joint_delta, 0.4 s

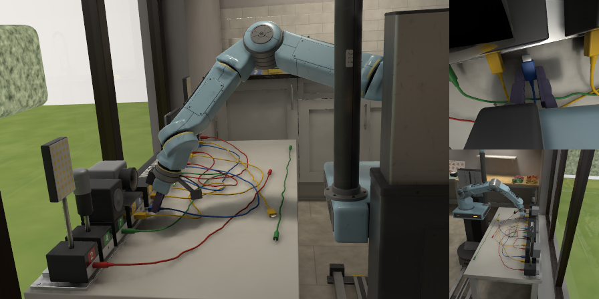R joints -66 67 41 90 -96 37 56, 54 647 38, 0 40 -92, 100 -1 0, 18. Torso joints 518. Base. Camera -973 291 469, 95 15 -26, 14 -99 -6

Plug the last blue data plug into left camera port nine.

R496502501491506505496482 B500500500
